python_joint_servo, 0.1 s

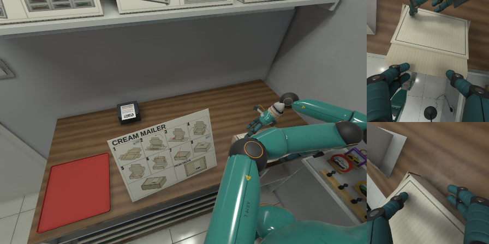R joints 75 69 -65 86 -68 65 -100, 538 -228 924, 8 49 -87, 61 -71 -35, 79, tips 0 -49 145, 12 47 147, -12 47 147. L joints 119 -8 -70 67 -100 93 16, 343 -262 1011, 30 0 -95, 11 -99 3, 72, tips 0 46 146, 12 -44 147, -12 -44 147. Torso joints 469. Base. Camera 142 257 1605, 62 -20 -76, -30 -95 1
right.servo_j([1.314, 1.212, -1.131, 1.503, -1.178, 1.129, -1.753])
right.gripper.move(0.079)
right.move_thumb(0.000, -0.049, 0.145)
right.move_index(0.012, 0.047, 0.147)
right.move_middle(-0.012, 0.047, 0.147)
left.servo_j([2.075, -0.139, -1.227, 1.172, -1.739, 1.627, 0.274])
left.gripper.move(0.072)
left.move_thumb(0.000, 0.046, 0.146)
left.move_index(0.012, -0.044, 0.147)
left.move_middle(-0.012, -0.044, 0.147)
torso.move(0.469)
base.move(0.000, 0.000, 0.000)

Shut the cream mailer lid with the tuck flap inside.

right.servo_j([1.311, 1.215, -1.135, 1.510, -1.191, 1.122, -1.750])
right.gripper.move(0.063)
right.move_thumb(0.000, -0.042, 0.145)
left.servo_j([2.076, -0.140, -1.229, 1.170, -1.747, 1.619, 0.275])
left.gripper.move(0.073)
